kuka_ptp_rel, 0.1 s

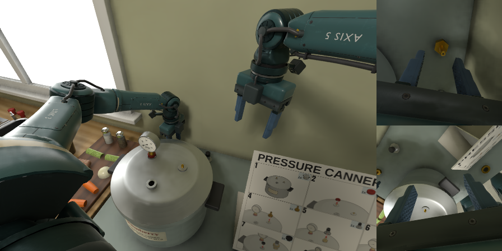R joints 116 -12 -109 57 -55 85 81, 474 112 1156, 0 0 -100, -31 -95 0, 75. L joints 78 55 -101 71 -92 64 -72, 530 419 894, 9 1 -100, 100 3 9, 46. Torso joints 477. Base. Head 35 38. Camera 100 49 1418, 65 45 -61, 57 -82 0

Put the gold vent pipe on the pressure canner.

R: PTP_REL {A1 -0.02, A2 -0.02, A3 0.00, A4 -0.06, A5 0.00, A6 0.02, A7 -0.03}
L: PTP_REL {A1 -0.50, A2 -0.62, A3 0.05, A4 -1.04, A5 0.15, A6 -0.40, A7 -0.41}
